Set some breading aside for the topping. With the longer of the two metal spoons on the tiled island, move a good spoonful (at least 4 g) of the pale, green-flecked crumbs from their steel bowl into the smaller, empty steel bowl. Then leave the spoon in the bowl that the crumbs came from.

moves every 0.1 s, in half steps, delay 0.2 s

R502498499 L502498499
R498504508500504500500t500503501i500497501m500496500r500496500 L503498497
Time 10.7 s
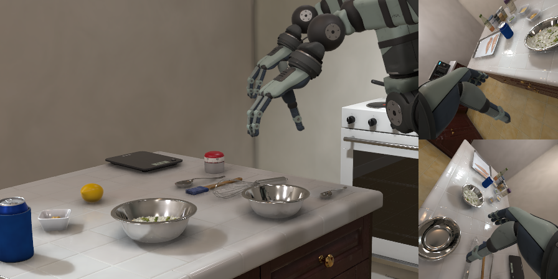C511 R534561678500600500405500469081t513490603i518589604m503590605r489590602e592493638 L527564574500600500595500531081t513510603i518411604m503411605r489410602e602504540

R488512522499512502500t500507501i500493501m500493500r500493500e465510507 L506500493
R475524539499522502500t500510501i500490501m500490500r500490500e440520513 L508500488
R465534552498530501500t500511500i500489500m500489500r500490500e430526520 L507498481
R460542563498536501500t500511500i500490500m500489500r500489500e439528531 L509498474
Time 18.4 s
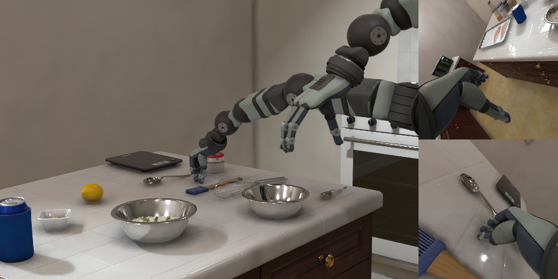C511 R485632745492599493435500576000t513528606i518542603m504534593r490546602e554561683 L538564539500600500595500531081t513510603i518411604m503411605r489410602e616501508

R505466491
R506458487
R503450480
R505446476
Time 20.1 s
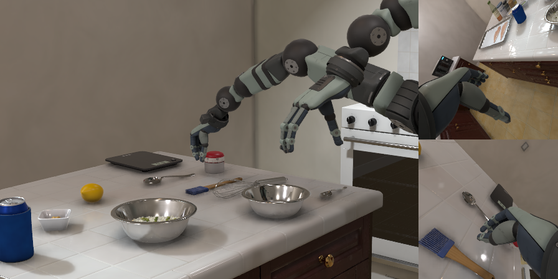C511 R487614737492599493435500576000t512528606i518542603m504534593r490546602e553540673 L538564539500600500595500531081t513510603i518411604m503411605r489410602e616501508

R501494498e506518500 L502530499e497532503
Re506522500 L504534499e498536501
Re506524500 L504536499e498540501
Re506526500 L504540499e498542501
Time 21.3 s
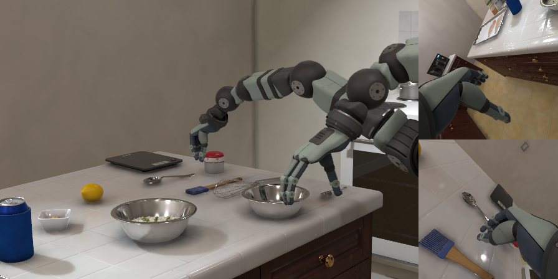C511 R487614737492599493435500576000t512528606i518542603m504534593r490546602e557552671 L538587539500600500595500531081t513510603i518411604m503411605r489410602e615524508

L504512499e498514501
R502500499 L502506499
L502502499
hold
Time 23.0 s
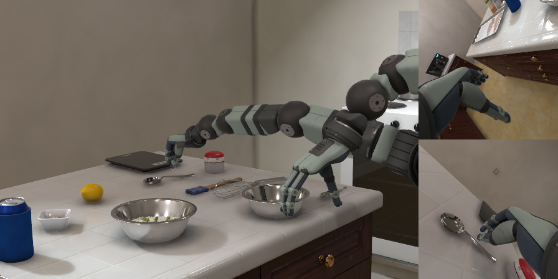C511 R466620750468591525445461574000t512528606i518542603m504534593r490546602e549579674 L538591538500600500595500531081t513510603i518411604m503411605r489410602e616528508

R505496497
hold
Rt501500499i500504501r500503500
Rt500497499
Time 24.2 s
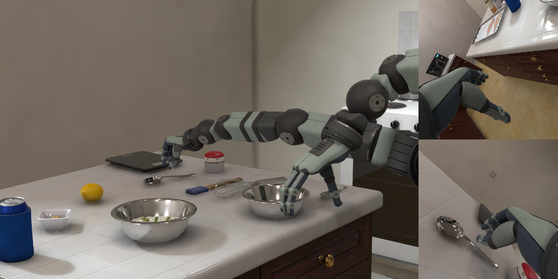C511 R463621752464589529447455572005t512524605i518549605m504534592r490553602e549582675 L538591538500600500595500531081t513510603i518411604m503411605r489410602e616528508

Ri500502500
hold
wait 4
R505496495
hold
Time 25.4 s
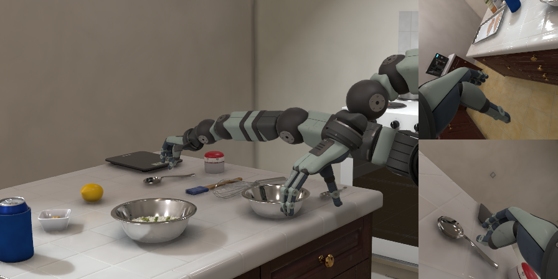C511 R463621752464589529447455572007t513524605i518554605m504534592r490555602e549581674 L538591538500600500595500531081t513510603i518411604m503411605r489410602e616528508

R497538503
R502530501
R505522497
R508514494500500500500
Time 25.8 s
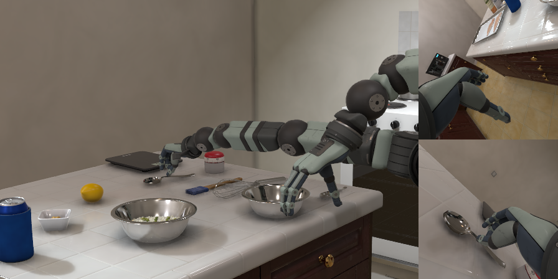C511 R462627752464589529447455572007t513524605i518554605m504534592r490555602e550590677 L538591539500600500595500531081t513510603i518411604m503411605r489410602e616528508

R511508491495500496500
R512500487491500493500
R514498485488500490500
R515498483486498490500
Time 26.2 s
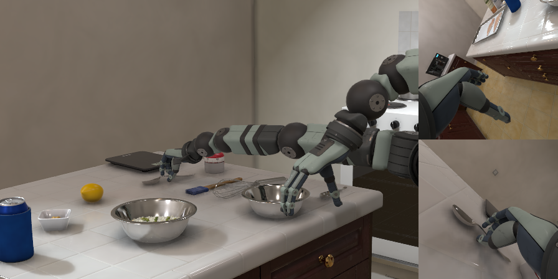C511 R462631752466590527446458573007t513524605i518554605m504534592r490555602e550591677 L538591538500600500595500531081t513510603i518411604m503411605r489410602e616528508

R517498484486498490500
R517500484486498490500
R517500484489498489500
R517500484488498490500
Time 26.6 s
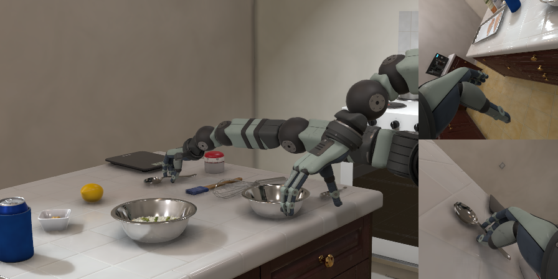C511 R465631749472594518443469576007t513524605i518555605m504534592r490555602e551588678 L538591538500600500595500531081t513510603i518411604m503411605r489410602e616528508

R517502484486498490500t500498500
R518502486486498490500t500497500
R517502490490498491500t500495500
R515502492493498494500t500493501
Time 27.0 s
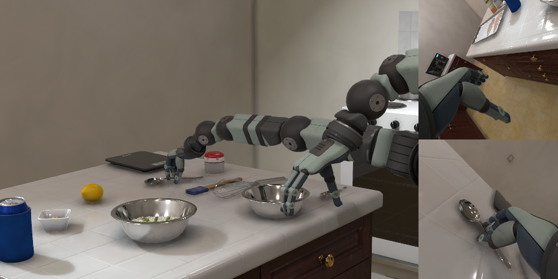C511 R467632746479597509440480577006t513525604i518555605m504534592r490555602e552588680 L538591538500600500595500531081t513510603i518411604m503411605r489410602e616528508

R510502493495500496500
Rt500496501
Rt500498501
Rt500500501
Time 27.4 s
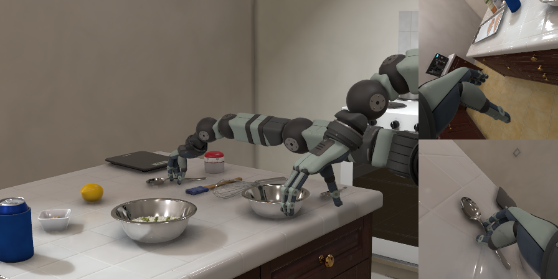C511 R469632745483598504439487578008t513524604i518555605m504534592r490555602e553589681 L538591538500600500595500531081t513510603i518411604m503411605r489410602e615528508

Rt500499501i500497500r500497501
Rt500506500i501497500r499497501
Rt498503501i501497500r499497501
Ri500496500r500496500
Rt497503501i500496500r500496500
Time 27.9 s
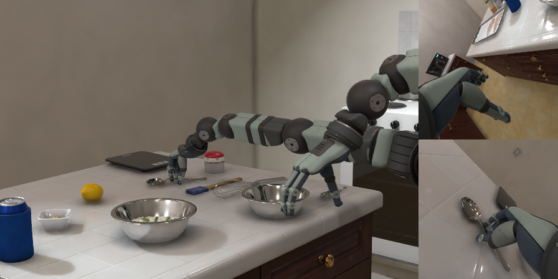C511 R470632744483599504439487578006t513525605i518553605m504534592r489553603e553590681 L538591538500600500595500531081t513510603i518411604m503411605r489410602e615528508

Rt497505500i499495499r500495499
Rt498509498i499494498r500496499
Rt498512496i499494498
Rt497509497i500495498
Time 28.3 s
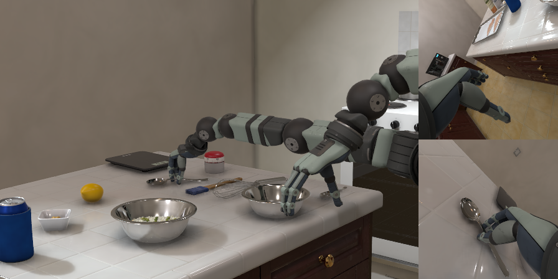C511 R469631744483599504439487578000t512528606i518549605m504534593r489549603e553590681 L538591538500600500595500531081t513510603i518411604m503411605r489410602e615528508

Rt497507497i500495498
Ri500495498
Rt497505497i500495499
Rt497506497
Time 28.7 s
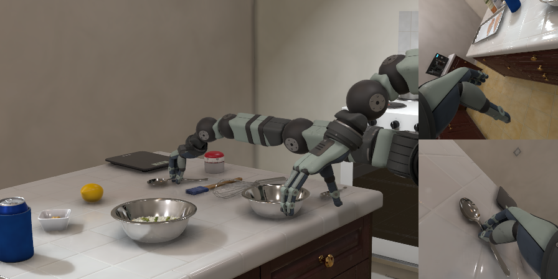C511 R469632744483599503439487578000t513532605i518545604m504534592r489546602e553590681 L538591538500600500595500531081t513510603i518411604m503411605r489410602e615528508

hold
R504498499t500502500
hold
R503496497i499498499
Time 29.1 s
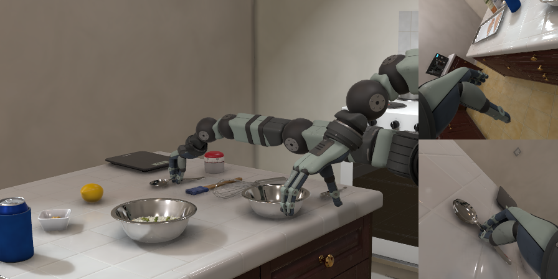C511 R469632744483599504439487578000t512532604i518543604m504534592r489546602e553590681 L538591538500600500595500531081t513510603i518411604m503411605r489410602e615528508

R503494497r501499500e493492494
R504488495e493484494
R504482495i500497499
R506472493
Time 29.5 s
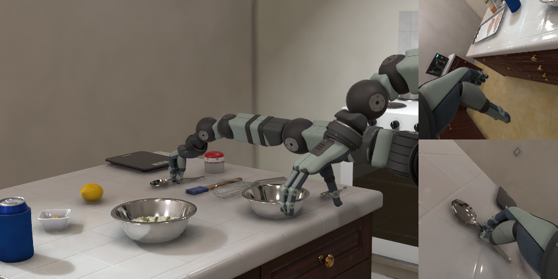C511 R469632745483599504439487578000t513531605i518543604m504534592r489546602e553589681 L538591539500600500595500531081t513510603i518411604m503411605r489410602e616528508

R507462490t499502499
R509452484i500498499
R510446478
R511446474
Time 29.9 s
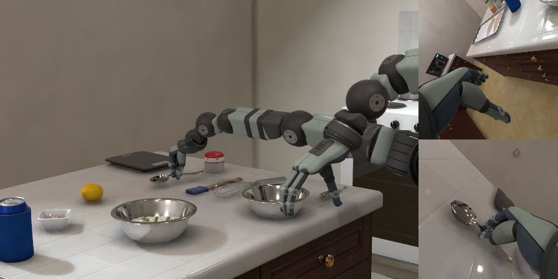C511 R469627744483599504439487578000t513531605i518543604m504533592r490546602e553583680 L538591539500600500595500531081t513510603i518411604m503411605r489410602e616528508

R512450472
R511462474
R511472476
R509484484
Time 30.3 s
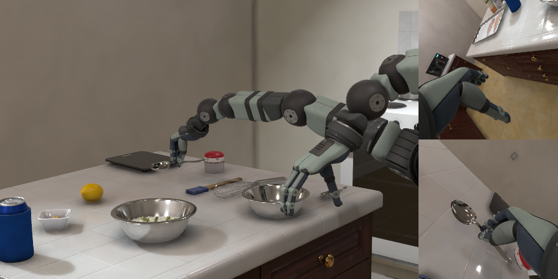C511 R471617740483598504439486578000t513531605i518543604m504533592r490546602e552569674 L538591538500600500595500531081t513510603i518411604m503411605r489410602e616528508

R507492491
hold
hold
hold
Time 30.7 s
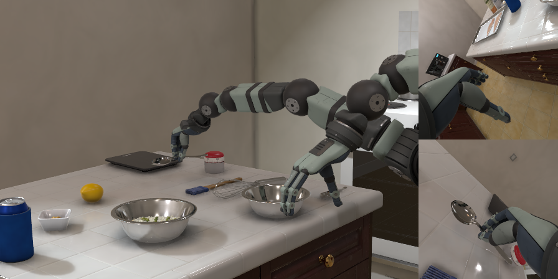C511 R472613736483598504439486578000t513531605i518543604m504533592r490546602e553563670 L538591538500600500595500531081t513510603i518411604m503411605r489410602e616528508

hold
R503494497 L502496499
R503486497e496498499 L502488499e498490501
R503474497e496484499 L502476499e498476501
R502462499e498470501 L504464499e498464501
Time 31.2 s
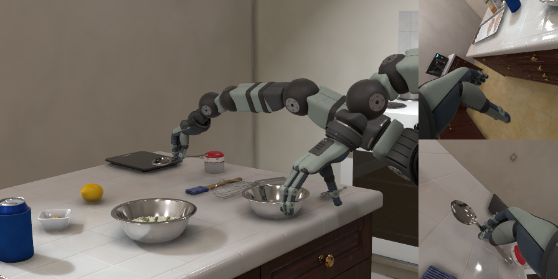C511 R472613736483599504439487578000t513531605i518543604m504533592r490546602e553563670 L538591539500600500595500531081t513510603i518411604m503411605r489410602e616528508

R505452497e499464502 L505454497e498458501
R505444497e499460502 L504446499e499456504
R505446497e499460502 L502448499e499456504
R502452499e499462504 L502454499e497456503
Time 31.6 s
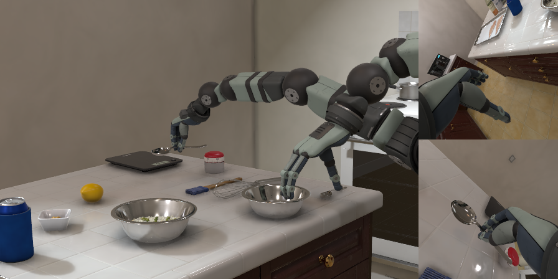C511 R472605736483599504439486578000t513531605i518543604m504533592r490546602e552557670 L538583538500600500595500531081t513510603i518411604m503411605r489410602e616522508

R502456499e499462504 L502458499e496458501
R502454499e498462501 L502456499e496458501
R505454497e498462501 L503456497e498458501
R505452497e498462501 L503454497e497458503
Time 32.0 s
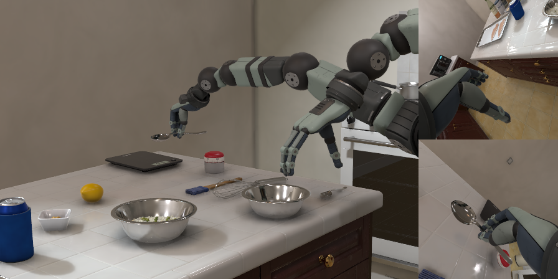C511 R472595736483599504439486578000t513531605i518543604m504533592r490546602e553547670 L538573539500600500595500531081t513510603i518411604m503411605r489410602e616512508

R505456497e499464502 L504458499e497458503
R503458497e499464502 L504458499e495458503
R502456499e499462502 L502456499e495458503
R504454499e498462501 L502456499e496458501
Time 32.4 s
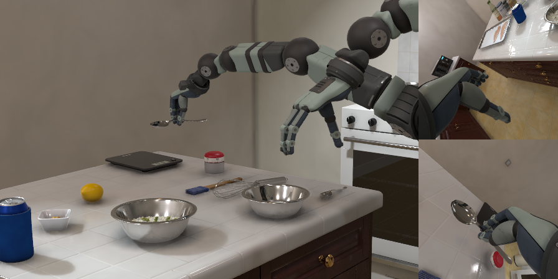C511 R472586736483599504439486578000t513531605i518543604m504533592r490546602e553538670 L538564539500600500595500531081t513510603i518411604m503411605r489410602e616503508

R505452497e498462501 L502456499e498456501
R505454497e498462501 L505456497e498458501
R505454497e499462502 L503456497e496458501
R505460497e498464501 L502462499e494460500
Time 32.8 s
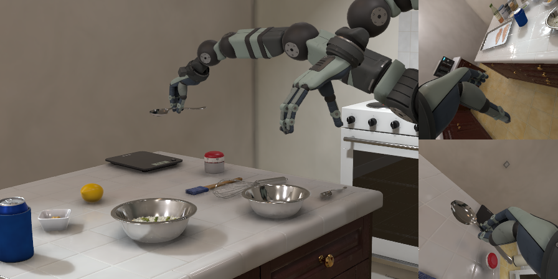C511 R472578737483598504439486578000t513531605i518543604m504533592r490546602e552529670 L538556539500600500595500531081t513510603i518411604m503411605r489410602e616494508

R503470497e496468501 L502472499e492462500
R503482497e498482501 L504484499e492476500
hold
hold
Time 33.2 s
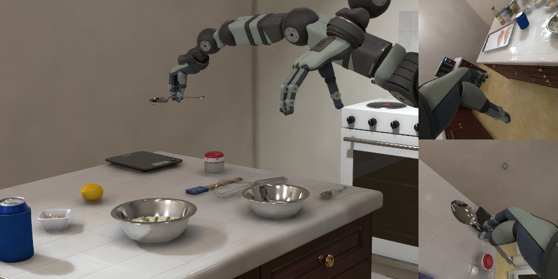C511 R472570736483599504439486578000t513531605i518543604m504533592r490546602e552521670 L538548538500600500595500531081t513510603i518411604m503411605r489410602e616486508

L502496499
hold
hold
R506502479501496496500
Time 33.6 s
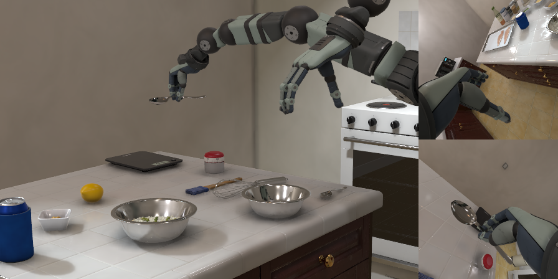C511 R472570736483599504439487578000t513531605i518543604m504533592r490546602e552520670 L538548539500600500595500531081t513510603i518411604m503411605r489410602e616485508

R508510457503494490500
R509516430506492485500
R510522411507490481500
R511526401508488477500
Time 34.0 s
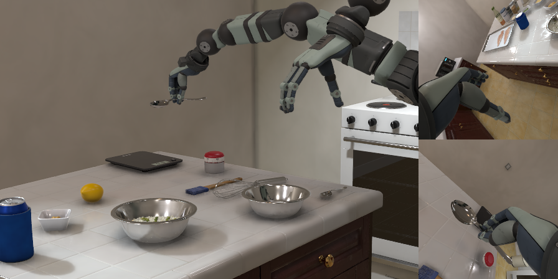C511 R473572731488599505436488576000t513531605i518543604m504533592r490546602e551517666 L538547539500600500595500531081t513510603i518411604m503411605r489410602e616485508

R512530397508486477500
R510530397508486477500
R509530399508488477500
R508530398510488478500
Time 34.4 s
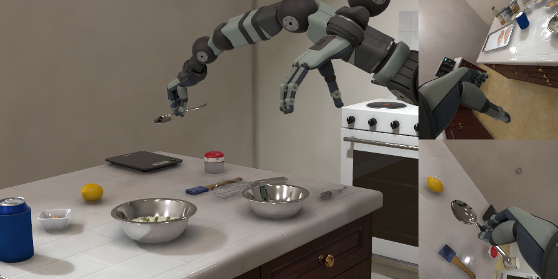C511 R475578711502599511428494569000t513531605i518543604m504533592r490546602e548512649 L538548538500600500595500531081t513510603i518411604m503411605r489410602e616485508

R508530396510490480500
R507530394510490480500
R508532396512490480500
R508532396512490480500
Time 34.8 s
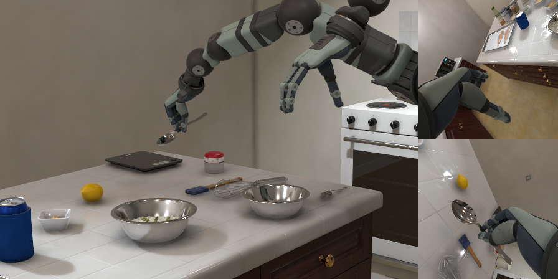C511 R476584693515597518423500563000t513531605i518543604m504533592r490546602e546512631 L538548539500600500595500531081t513510603i518411604m503411605r489410602e616485508

R508530398512490480500
R506528404511490482500
R507526417512492487500e505536437
R506520435509494490500
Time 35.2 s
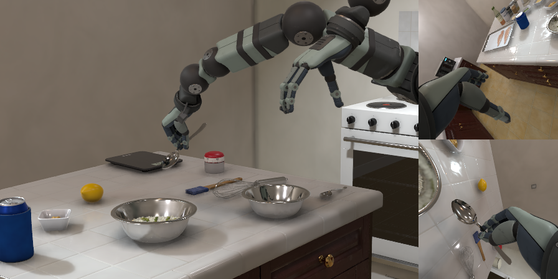C511 R478592669528592529418507557000t513531605i518543604m504533592r490546602e546517615 L538548538500600500595500531081t513510603i518411604m503411605r489410602e616485508

R504512455506496493500
R502504478
R502500492501500498500
hold
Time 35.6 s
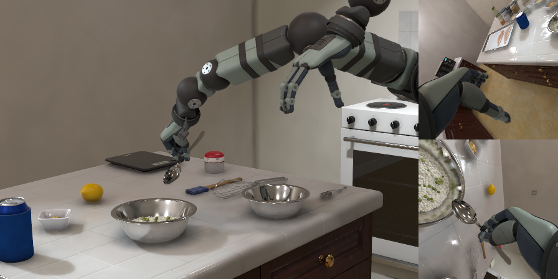C511 R479596657532588535417509554000t513531605i518543604m504533592r490546602e548522604 L538548538500600500595500531081t513510603i518411604m503411605r489410602e616484508

R504498501
hold
R502504492505504497500
R502510484510508493500
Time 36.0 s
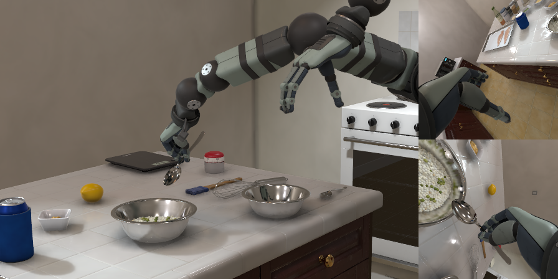C511 R479596656533587535417510555000t513531605i518543604m504533592r490546602e548523604 L538547539500600500595500531081t513510603i518411604m503411605r489410602e616484508

R501518475514512487500
R499524473516514486500
R499530473516514486500
R499534475514510487500
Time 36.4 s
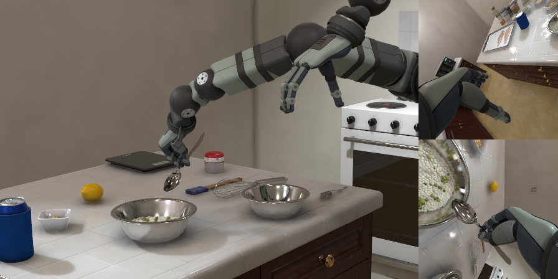C511 R479599653541582539421510561000t513531605i518543604m504533592r490546602e547527603 L538547538500600500595500531081t513510603i518411604m503411605r489410602e615484508

R497538481508506492500
R496542486504502495500
R493542488502500499500
R491538487502500499500
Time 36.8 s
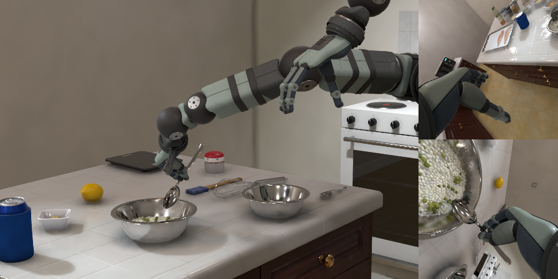C511 R478605648549575543426511566000t513531605i518543604m504533592r490546602e544539603 L538548538500600500595500531081t513510603i518411604m503411605r489410602e616484508

R489528489
R489518489499500502500
R491512487495500505500
R493510488492500508500
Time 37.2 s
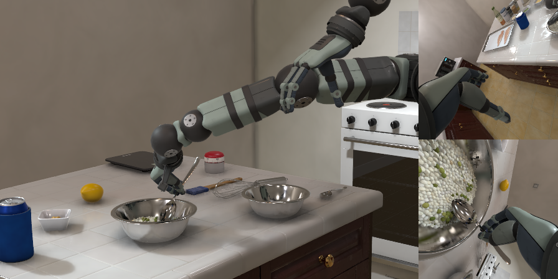C511 R475614646551574544426511567000t513531605i518543604m504533592r490546602e541548607 L538548538500600500595500531081t513510603i518411604m503411605r489410602e616484508

R493508488486500513500r499500500
R495510488483500516500
R493510488483500516500
R491512487483500516500i499498499
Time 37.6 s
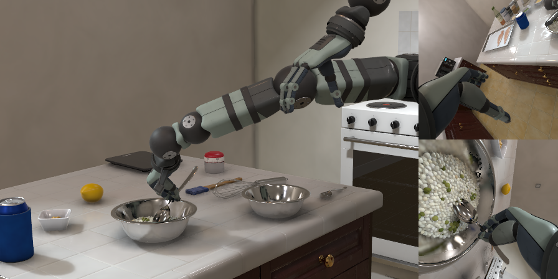C511 R472616643546580538426511566000t513531605i518543604m504533592r490546602e541549608 L538547538500600500595500531081t513510603i518411604m503411605r489410602e616484508

R491512487483500516500i499497499
R492512485483500516500
R491510487484500514500
R493508488486500513500
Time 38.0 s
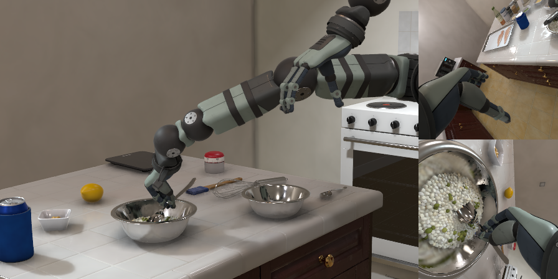C511 R470620640536589528424510565000t513531605i517542604m504533592r489546602e541545608 L538547538500600500595500531081t513510603i518411604m503411605r489410602e616484508

R493502488491500510500
R493500490494500507500
R494496490494500507500
R498494493492500508500
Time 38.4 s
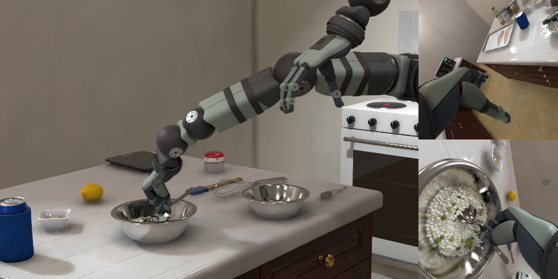C511 R468622637529593520424510564000t513531605i517542604m504533592r489546602e541542609 L538547538500600500595500531081t513510603i518411604m503411605r489410602e616484508

R499488496489500509500
R499486498489500511500
R502484499489500511500i500501500
R504482499486500513500
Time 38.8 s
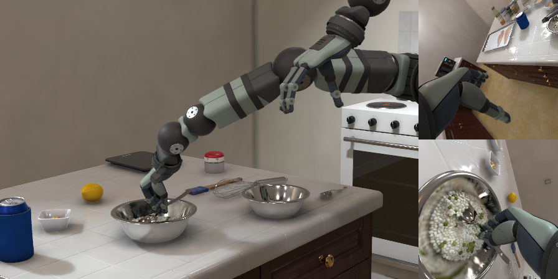C511 R466620635523596514423510563000t513531605i517542604m504533592r489546602e541540609 L538548538500600500595500531081t513510603i518411604m503411605r489410602e616484508

R506482502484500514500
R507482504483500516500
R509482507483498516500i500497499
R509482507481496516500
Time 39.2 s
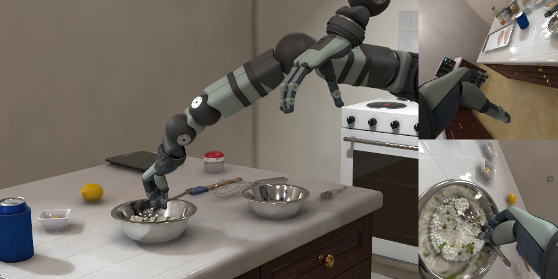C511 R466618635514599503422509562000t513531605i517544604m504533592r489546602e542532610 L538547538500600500595500531081t513510603i518411604m503411605r489410602e616484508

R509482511481494516500
R510480515481490516500e505472520
R514480518481486516500e504470530
R514480518481484516500e502474536
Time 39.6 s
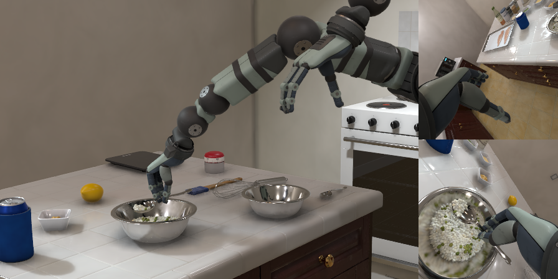C511 R467614637503600491419508558000t513531605i517543604m504533592r489546602e543524614 L538547538500600500595500531081t513510603i518411604m503411605r489410602e616484508

R510484515486488513500e501480534
R509488513490490507500e499490525
Re498498514
hold
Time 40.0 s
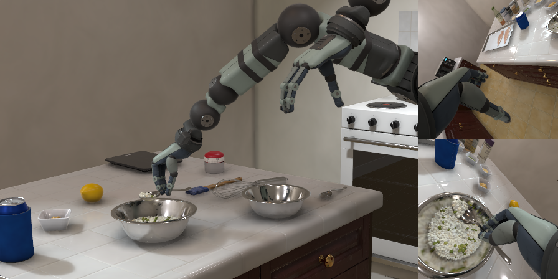C511 R468611640495598480414506550000t513531605i517543604m504533592r489546602e544518620 L538547538500600500595500531081t513510603i518411604m503411605r489410602e616484508

hold
R502496499
hold
hold
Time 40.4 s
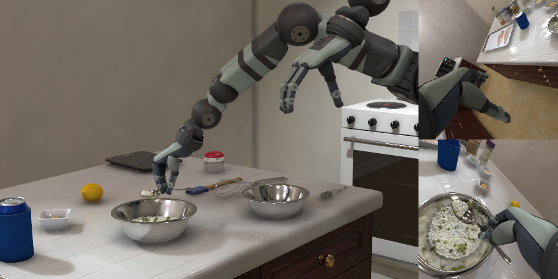C511 R468611640495597477412506548000t513531605i517543604m504533592r489546602e544517621 L538548538500600500595500531081t513510603i518411604m503411605r489410602e616485508

R501498502
R501498502
hold
hold
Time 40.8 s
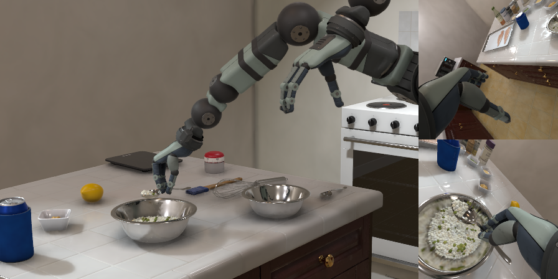C511 R468610641495597477412506548000t513531605i517543604m504533592r489546602e544517622 L538547539500600500595500531081t513510603i518411604m503411605r489410602e616484508

hold
hold
hold
hold
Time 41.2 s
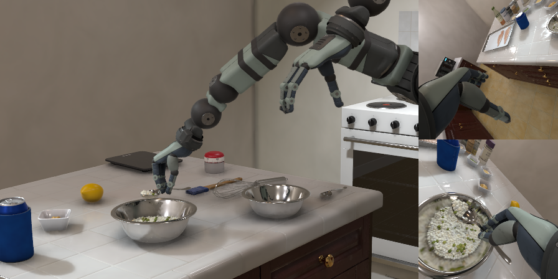C511 R468610641495597477412506548000t513531605i517543604m504533592r489546602e544517622 L538547538500600500595500531081t513510603i518411604m503411605r489410602e616484508

hold
R517498507
R533498515499498502500
R549498524499496502500
